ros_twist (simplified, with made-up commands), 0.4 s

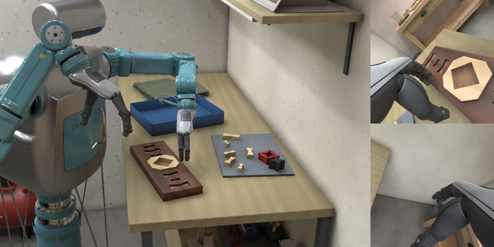R 462 -329 1154, 0 0 -100, 100 0 0, 96, tips 15 -12 123, 21 106 124, 4 106 125. L 455 118 888, 0 1 -100, -46 89 1, 64, tips 15 -8 125, 21 -86 126, 4 -87 125. Base. Camera 1051 -1197 1588, -38 84 -38, 91 41 1

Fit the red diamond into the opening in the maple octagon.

right_twist: {linear: {x: 0.000, y: 0.000, z: 0.000}, angular: {x: 0.00, y: 0.00, z: 0.00}}
right_gripper: {position: 0.096}
right_thumb: {thumb_x: 0.000, thumb_y: 0.000, thumb_z: 0.000}
right_index: {index_x: 0.000, index_y: 0.000, index_z: 0.000}
right_middle: {middle_x: 0.000, middle_y: 0.000, middle_z: 0.000}
left_twist: {linear: {x: 0.084, y: 0.061, z: 0.000}, angular: {x: 0.00, y: -0.01, z: 0.68}}
left_gripper: {position: 0.064}
left_thumb: {thumb_x: 0.000, thumb_y: 0.000, thumb_z: 0.000}
left_index: {index_x: 0.000, index_y: 0.000, index_z: 0.000}
left_middle: {middle_x: 0.000, middle_y: 0.000, middle_z: 0.000}
cmd_vel: {linear: {x: 0.000, y: 0.000}, angular: {z: 0.000}}
